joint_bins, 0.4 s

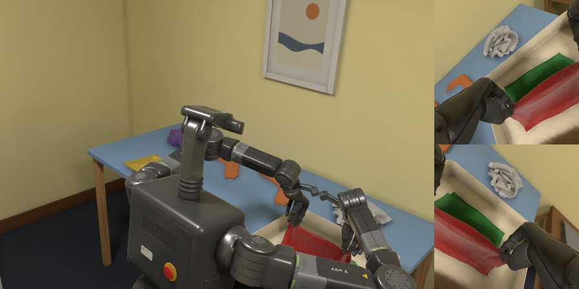R joints 81 53 -66 107 -115 88 -130, 512 -244 885, -22 0 -98, 98 -1 -22, 0, tips 15 35 124, 21 50 126, 5 49 125, -13 47 122, -27 49 109. L joints 107 11 -99 90 75 -78 81, 514 -39 885, -22 0 -98, -98 1 22, 1, tips 15 -35 125, 21 -52 126, 3 -51 126, -13 -47 122, -28 -49 109. Torso joints 208. Base. Camera -583 -713 1721, 65 64 -40, 71 -70 3

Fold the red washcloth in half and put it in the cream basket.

127 118 125 107 125 122 118 0 128 128 128 128 128 128 128 128 128 128 128 128 128 128 128 120 123 127 106 128 134 112 0 128 128 128 128 128 128 128 128 128 128 128 128 128 128 128 128 128 128 128
